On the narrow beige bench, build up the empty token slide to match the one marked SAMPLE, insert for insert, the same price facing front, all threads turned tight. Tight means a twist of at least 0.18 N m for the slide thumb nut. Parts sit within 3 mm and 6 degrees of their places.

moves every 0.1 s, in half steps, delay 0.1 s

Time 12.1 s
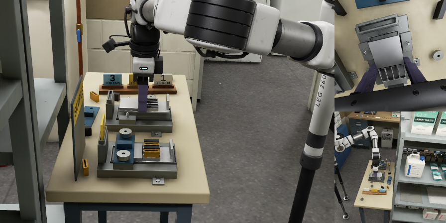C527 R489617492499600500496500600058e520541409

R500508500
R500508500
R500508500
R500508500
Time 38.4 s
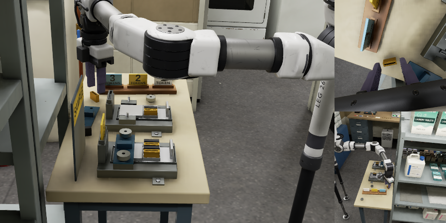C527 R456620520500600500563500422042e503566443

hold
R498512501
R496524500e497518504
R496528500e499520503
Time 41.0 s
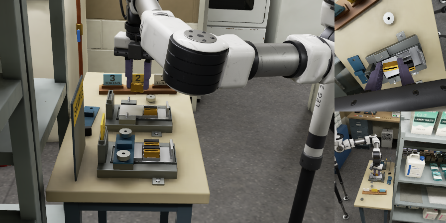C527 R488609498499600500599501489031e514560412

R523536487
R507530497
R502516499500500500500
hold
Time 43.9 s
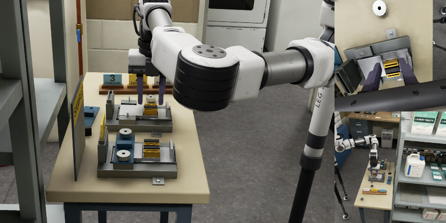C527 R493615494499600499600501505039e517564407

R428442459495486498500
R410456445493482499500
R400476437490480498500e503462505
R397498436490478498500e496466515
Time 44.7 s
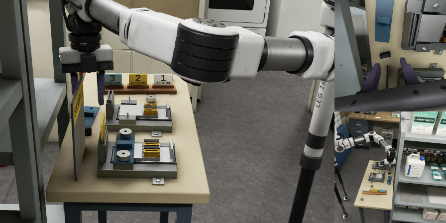C527 R458611473505599490595499530042e515554411

R494544496
R498526501
R500512500
hold
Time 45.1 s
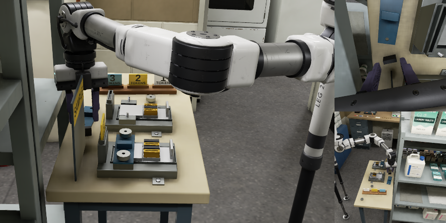C527 R457619472504599488595500531042e514559411

hold
hold
R498514501
R498526501
R499528503
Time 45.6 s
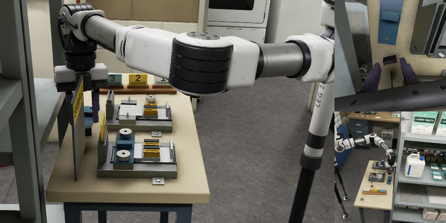C527 R457620472504599488595500531042e514560411

R501520502
R500510500
hold
hold
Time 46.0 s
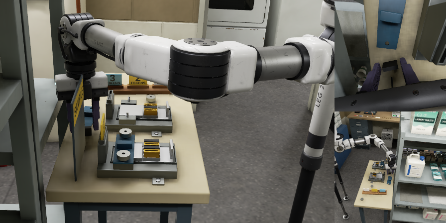C527 R456625472504599488595500531042e514562412

R500500500500500500478
hold
hold
hold
hold
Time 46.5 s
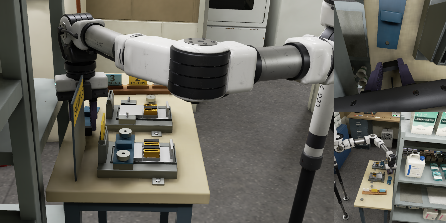C527 R456625472504599488595500531031e514562412

hold
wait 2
R500490500
R500478500
R503456501
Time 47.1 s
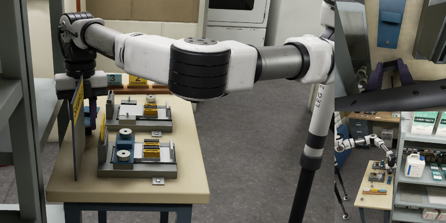C527 R456624472504599488595500531031e514562412

R509434505500502500500
R524418518500506500500
R543412531499510498500
R565430545499514498500
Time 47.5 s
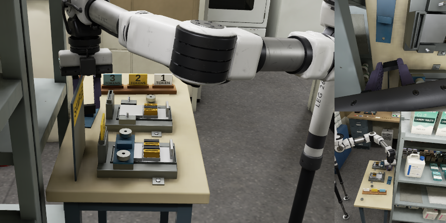C527 R460609475503599488596500528031e515555411

R579456556500516500500
R588482560500518500500
R591504563501518497500
R589526562501518497500
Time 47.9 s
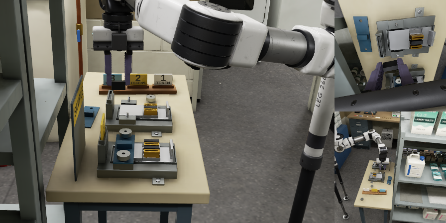C527 R478601486501599487599501516031e516548412

R582542557499518498500
R560552543500512500500
R536552525500508500500
R517542512
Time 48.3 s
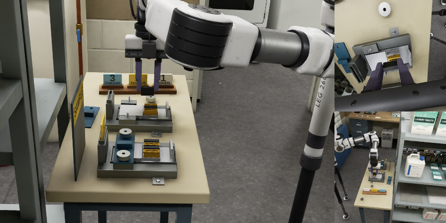C527 R493610497500599487600501505031e513550417

R506530504
R500516500
hold
hold
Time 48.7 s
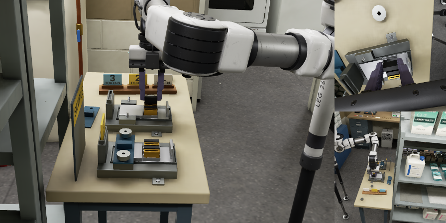C527 R494616498500599487600500504031e512554417

R500500500
hold
R500494500
R500488500
R499482498491500500500e494492516
R499482498479500499500e487474539
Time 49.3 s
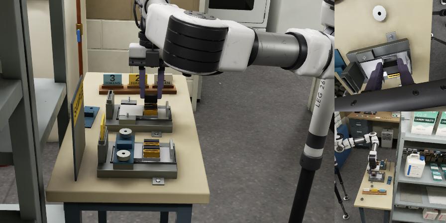C527 R494614498500599486600500504031e512553417

R501486497466500498500e485442567
R500490496459500497500e485438580
R501500497464500499500e486464573
R499510498473500499500
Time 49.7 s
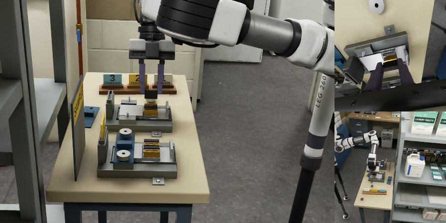C527 R494611497502593462600500504031e509544430

R499520498485500501500
R500524500496500500500
R502516499
hold
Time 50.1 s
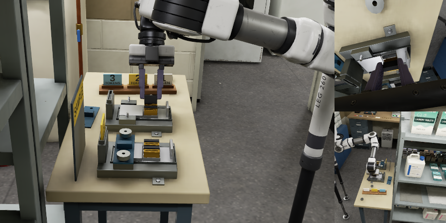C527 R494615497502589454600500504031e507544437

hold
R500508500509500500500
R501510502522500501500
R501510502533500500500
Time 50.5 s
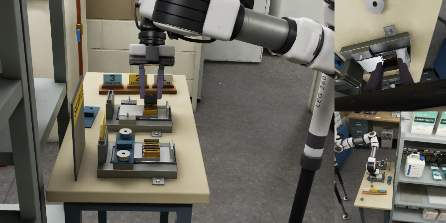C527 R494615497501590457600501504031e507544437

R500512504538500500500
R498502501497500499500
hold
hold
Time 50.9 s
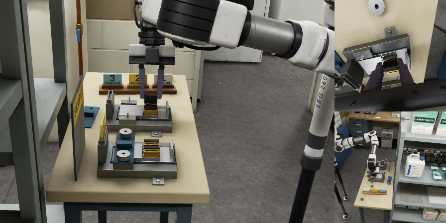C527 R494615498501594465600500504031e509545429

R501498497
hold
hold
R498498501
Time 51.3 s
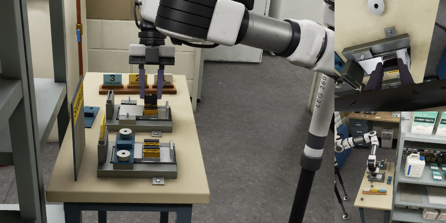C527 R494615497501593464600500504031e509544431

R500496500
R500494500
R500494500
hold
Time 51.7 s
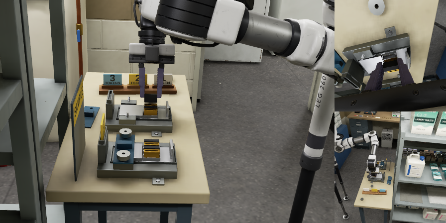C527 R494614497501593464600500504031e509544431

hold
hold
R500502500507500501500
R499504498521500501500
R499504498531500501500
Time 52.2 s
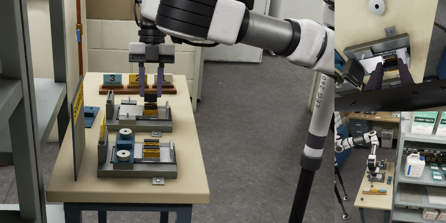C527 R494614497501594466600500504031e509544430

R499502498535498499500
R499502498535498499500
R497502499534500502500
R498504501527500501500
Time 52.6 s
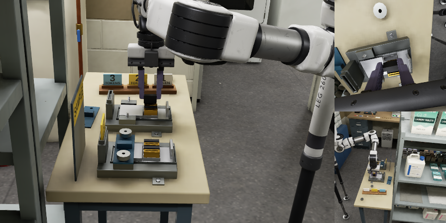C527 R494614497501599489600499505031e514549416

R500508500513500500500
R500514500
R500498500
hold
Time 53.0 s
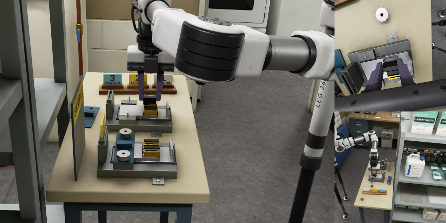C527 R493616497500600502600500505031e517553409

R500494500
hold
hold
hold
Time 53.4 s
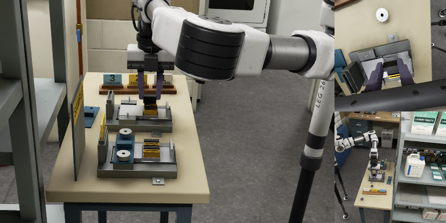C527 R493614497500600502600500504031e517552409

R502496499
R500494500
R500494500
R500496500
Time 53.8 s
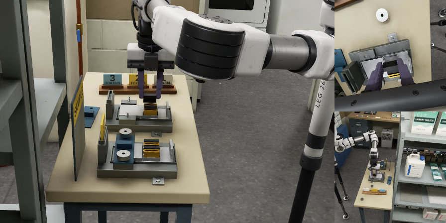C527 R493613497500600502600500504031e517552409

hold
R500498500
hold
hold
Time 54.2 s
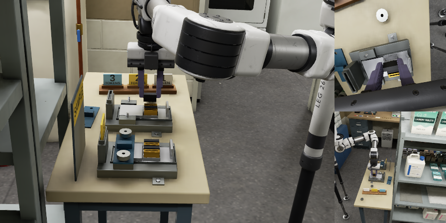C527 R493613497500600502600500504031e517552409

hold
R498502496
R497504493
R497508495
R499510498
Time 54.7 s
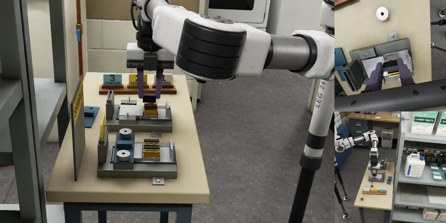C527 R493613496500600502600500504031e517552408

R500510500
R500512500
R500500500
hold
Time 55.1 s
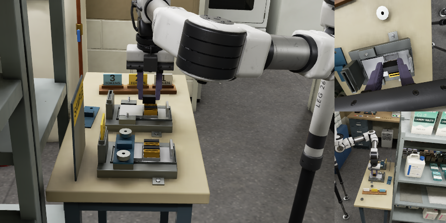C527 R493614496500600501600500504031e517552408

hold
hold
hold
hold
R500496500
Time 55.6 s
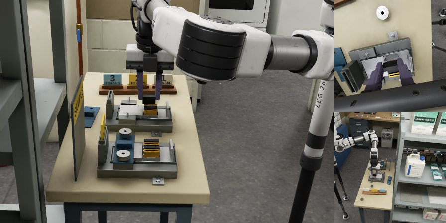C527 R493614496500600502600500504031e517552408

R500494500499500498500
R503494505491500500500
R506498513483500501500
R504504514485500501500
